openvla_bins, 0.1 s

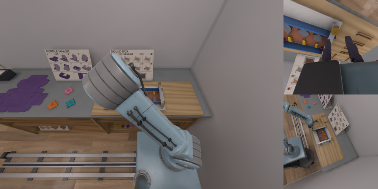R -59 40 694, -1 59 81, -83 44 -33, 34. Base. Head 0 54. Camera 741, 0 -59 -81

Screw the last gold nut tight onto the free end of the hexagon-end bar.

137 133 114 128 108 101 121 128 128 128 128 128
